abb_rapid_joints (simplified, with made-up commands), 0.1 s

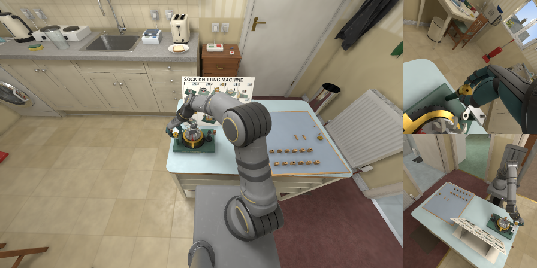R joints -20 32 9 92 40 51 -97, 422 304 125, 0 -1 -100, -18 98 0, 22, tips 13 22 104, 20 56 105, 6 57 105. Torso joints 536. Base. Camera 13 161 698, 58 1 -81, 2 -100 0
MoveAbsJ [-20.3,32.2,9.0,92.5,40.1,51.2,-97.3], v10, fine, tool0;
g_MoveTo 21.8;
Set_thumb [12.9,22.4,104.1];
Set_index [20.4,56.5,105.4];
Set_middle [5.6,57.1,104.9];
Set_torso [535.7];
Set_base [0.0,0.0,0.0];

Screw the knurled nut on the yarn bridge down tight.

MoveAbsJ [-27.2,21.5,4.8,108.6,45.8,25.7,-72.4], v800, fine, tool0;
g_MoveTo 6.8;
Set_thumb [13.9,35.4,101.1];
Set_index [19.4,50.2,103.8];
Set_middle [5.0,50.8,103.0];
